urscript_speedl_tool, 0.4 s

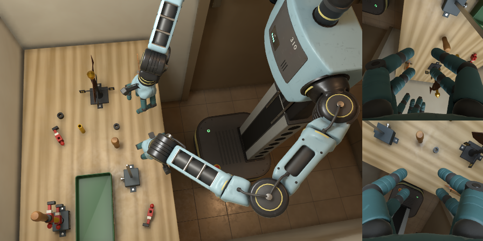R -74 1020 456, -24 96 -17, -58 0 82, 45, tips 19 -31 131, 19 31 131, -19 31 131, -19 -31 131. L -22 1045 302, -15 94 31, -90 0 -44, 24, tips 19 20 131, 19 -20 131, -19 -20 131, -19 20 131. Base. Camera 1300, 7 93 36, 100 -8 0

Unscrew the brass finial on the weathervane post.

speedl(in_tool([0.001, 0.001, 0.001, 0.00, 0.00, 0.00]), a=5) # right
rq_move(152) # right
set_thumb([0.000, 0.000, 0.000]) # right
set_index([0.000, 0.000, 0.000]) # right
set_middle([0.000, 0.000, 0.000]) # right
set_ring([0.000, 0.000, 0.000]) # right
speedl(in_tool([0.000, 0.001, 0.001, 0.00, 0.00, 0.00]), a=5) # left
rq_move(200) # left
set_thumb([0.000, 0.000, 0.000]) # left
set_index([0.000, 0.000, 0.000]) # left
set_middle([0.000, 0.000, 0.000]) # left
set_ring([0.000, 0.000, 0.000]) # left
set_base([0.219, 0.008, -0.345])
